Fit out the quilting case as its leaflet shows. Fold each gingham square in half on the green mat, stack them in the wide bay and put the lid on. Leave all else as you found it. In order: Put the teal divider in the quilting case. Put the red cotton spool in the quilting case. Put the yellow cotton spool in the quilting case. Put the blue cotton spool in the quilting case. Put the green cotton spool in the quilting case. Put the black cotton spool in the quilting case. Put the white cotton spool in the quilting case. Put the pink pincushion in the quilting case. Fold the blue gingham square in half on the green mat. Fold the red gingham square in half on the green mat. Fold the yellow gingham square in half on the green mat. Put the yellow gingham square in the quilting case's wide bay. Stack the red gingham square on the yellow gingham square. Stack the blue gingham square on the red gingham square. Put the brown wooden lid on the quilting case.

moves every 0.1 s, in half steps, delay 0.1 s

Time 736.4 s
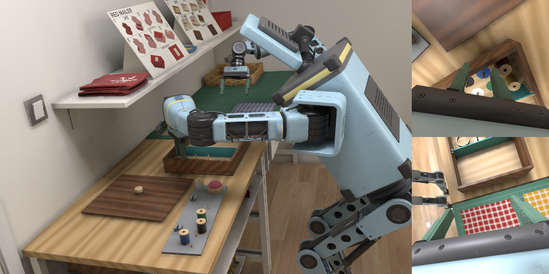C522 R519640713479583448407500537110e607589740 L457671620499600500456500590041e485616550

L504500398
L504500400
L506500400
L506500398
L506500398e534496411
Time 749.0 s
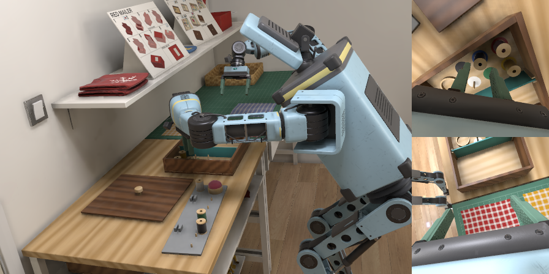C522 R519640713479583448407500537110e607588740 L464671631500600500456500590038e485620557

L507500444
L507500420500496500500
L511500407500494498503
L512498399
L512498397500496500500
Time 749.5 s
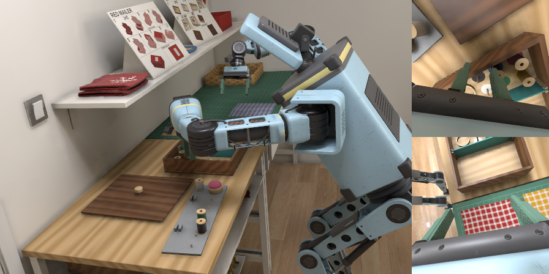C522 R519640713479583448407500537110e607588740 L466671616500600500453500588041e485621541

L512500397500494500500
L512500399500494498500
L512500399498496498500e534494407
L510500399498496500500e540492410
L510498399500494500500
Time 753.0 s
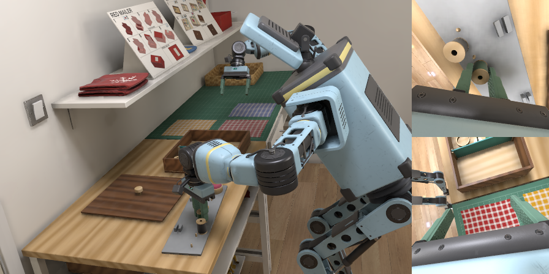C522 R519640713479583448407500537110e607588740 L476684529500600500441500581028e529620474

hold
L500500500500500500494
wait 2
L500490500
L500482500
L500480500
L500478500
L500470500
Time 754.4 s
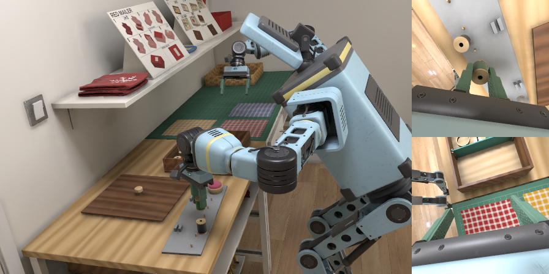C522 R519640713479583448407500537110e607588740 L476671530500600500441500581028e529619474

L498486551
L496496561500502500500
L496500578500504500500e440502540
L495500592500504500500e432496554
L494498598500504500500
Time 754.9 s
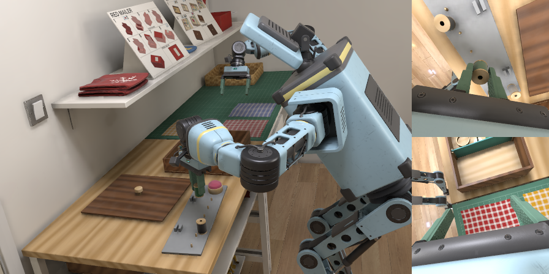C522 R519640713479583448407500537110e607588740 L475668545500600500442500582028e518620481

L496500600500504500500
L496502600500506500500
L496500598
L496500598502504500500
L494500600502506500500e451496585
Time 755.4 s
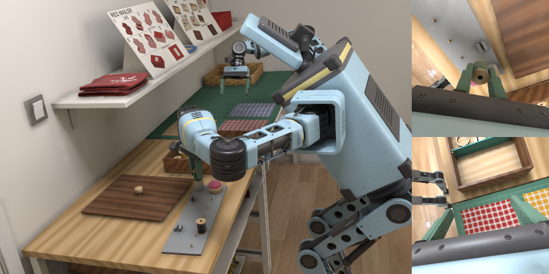C522 R519640713479583448407500537110e607588739 L474667572500600499445500584028e500620500

L494500600e456494588
L496498600500504500500e462496589
L496500600500506500500
L494500600
L496500598500504502500
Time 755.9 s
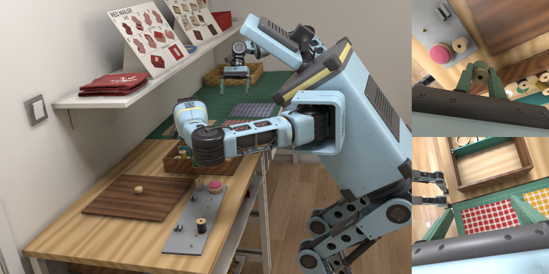C522 R519640713479583448407500537110e607589739 L472667600500600500449501586028e488619525

L496500598502506502500
L494500598
L494500600500504500500
L494500600500506500500
L495500596
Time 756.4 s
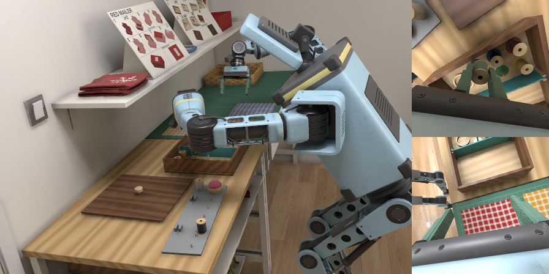C522 R519640713479583448407500537110e607589739 L470667627500600500453500588028e485620552

L496500578500504502500
L497500555
L497510529
L499522508
L500528500
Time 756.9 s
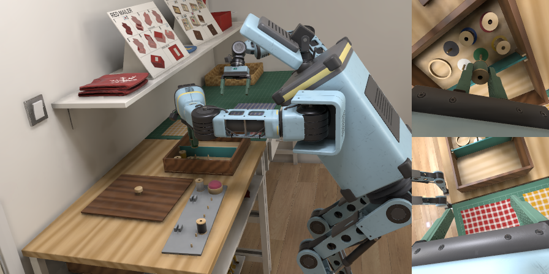C522 R519640713479583448407500537110e607589740 L469668645500600499456501590028e488619571

L500526498
L500516498
hold
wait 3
L498502500
L496502501
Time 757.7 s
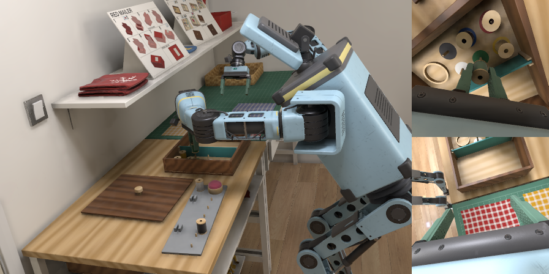C522 R519640713479583448407500537110e607589740 L469673645500600500456500590028e488622570

L498504500
L498504500
L498506500
L500506500
L502508500
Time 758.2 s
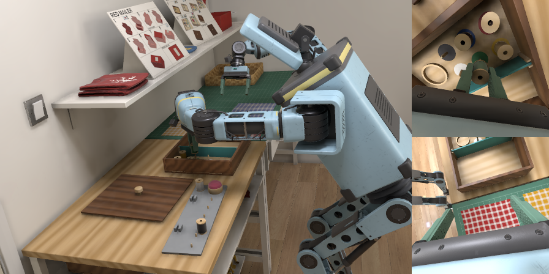C522 R519640713479583448407500537110e607589740 L469674645500600500456500590028e488622571

L500508500
L500508500
L500508500
L500508500
L500510500
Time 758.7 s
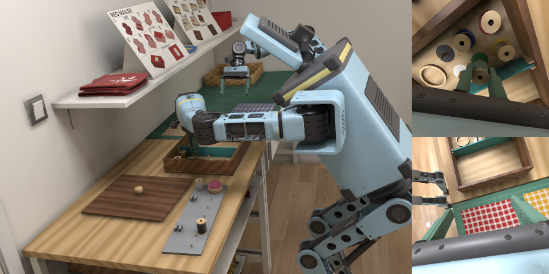C522 R519640713479583448407500537110e607589740 L469677645500600500456500590028e488624570

L500514500
L500518500
L500522500
L500522500
L500516500
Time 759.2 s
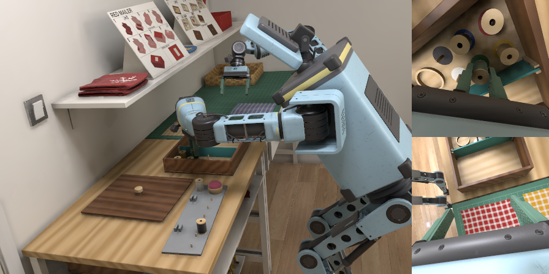C522 R519640713479583448407500537110e607589740 L469681645500600500456500590028e488626570

L500510500
L500508500
L500508500
hold
hold
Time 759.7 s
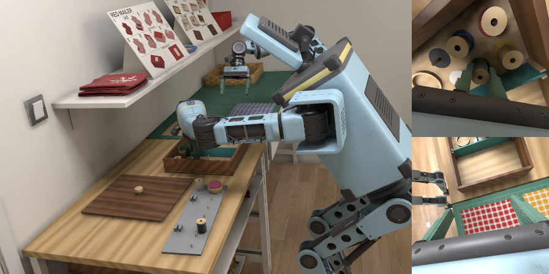C522 R519640713479583448407500537110e607589740 L469684645500600500456500590028e488627571

L500504500500500500510
hold
L500502500
hold
hold
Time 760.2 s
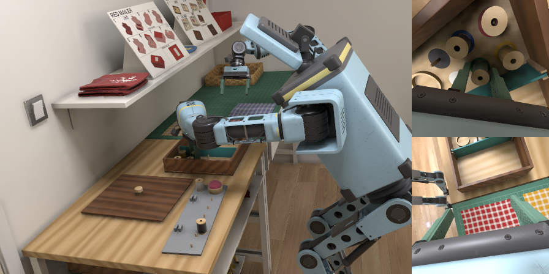C522 R519640713479583448407500537110e607589740 L469684645500600499456500590038e488627571

hold
L500498500
L500496500
L500482500
L500462500
L500448500
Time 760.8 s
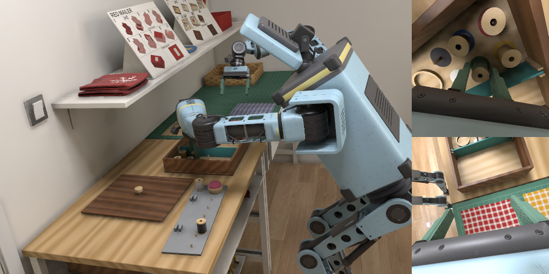C522 R519640713479583448407500537110e607589740 L469681645500600500456500590038e488627570

L500446500
L500458500
hold
L500496500e500490500
hold
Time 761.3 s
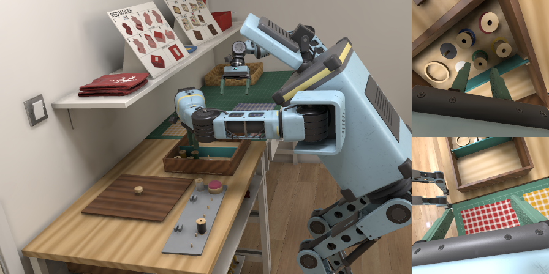C522 R519640713479583448407500537110e607589740 L469671645500600500456500590038e488621571

L500500500
hold
hold
L502500475
L502500447
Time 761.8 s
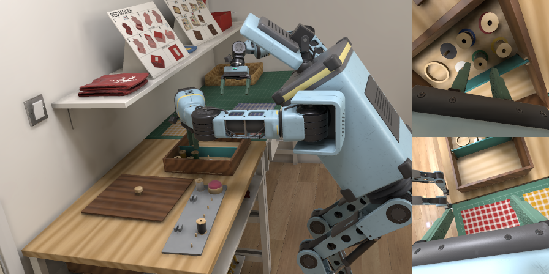C522 R519640713479583448407500537110e607589740 L469671645500600500456500590038e488620571

L502500423
L506500410
L507500404
L504498402500500500503
L504498402
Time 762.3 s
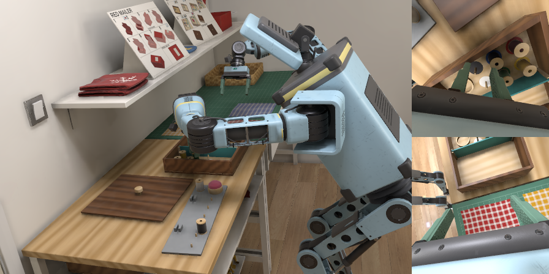C522 R519640713479583448407500537110e607589740 L470671622499600500456500590038e485621549

L504500402500500498500
L505500404
L505500404
L507500404
L507498404e534492411
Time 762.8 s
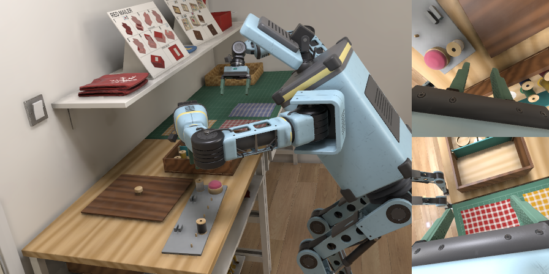C522 R519640713479583448407500537110e607589740 L472671595500600500456500590041e488622523

L505498404
L505500404500500500503
L504500402
L504500402
L505500404
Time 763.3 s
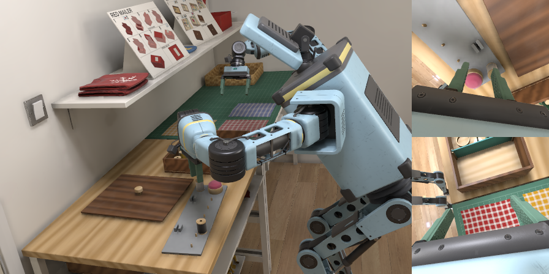C522 R519640713479583448407500537110e607589740 L473671568500600501456499590044e500621499

L505500404
L505498404
L505498404
L505500404
L505500404
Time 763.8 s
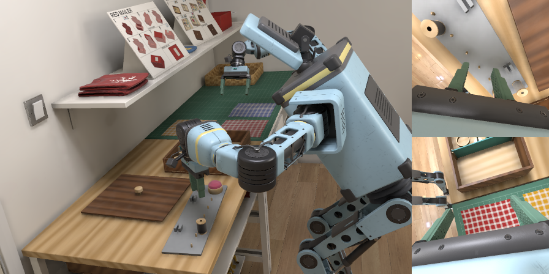C522 R519640713479583448407500537110e607589740 L475671542500600501456499590044e518620481

L503500404
L503500406
L504498422
L503498445
L502500473
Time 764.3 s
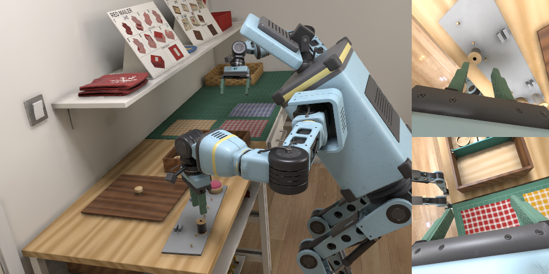C522 R519640713479583448407500537110e607589740 L476670518500600501456499590044e536618471

hold
hold
L498526498
L495550497
L497550496
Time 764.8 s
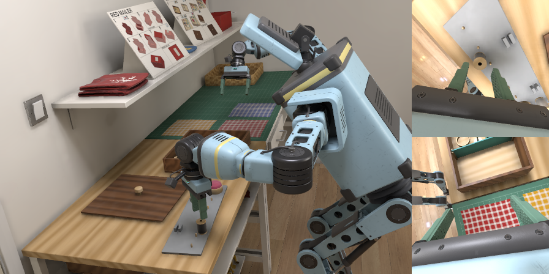C522 R519640713479583448407500537110e607589740 L476674516500600500456500590044e538618470

L500540498
L500534500
L500532502
L500518500
L500506500
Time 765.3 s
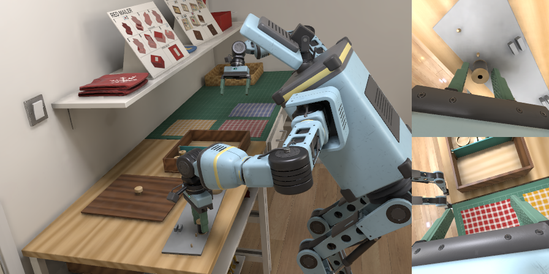C522 R519640713479583448407500537110e607589740 L476684516500600500456500590044e537618470

hold
L500500502500500500494
hold
L500500500500500500494
hold
